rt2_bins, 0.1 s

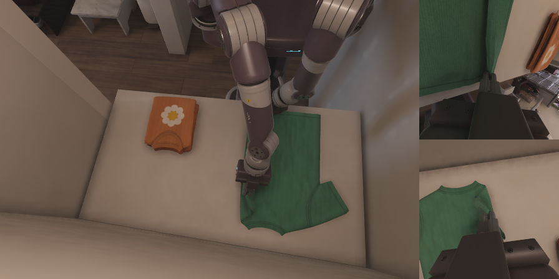R 556 -16 87, 40 -10 -91, 1 -99 11, 5. L 248 -18 35, 1 -58 -81, 1 -81 58, 4. Base. Camera 686 -37 916, -32 -14 -94, -16 98 -9

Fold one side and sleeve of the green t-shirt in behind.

0 128 135 126 122 126 129 238 128 129 128 126 127 128 239 128 128 128
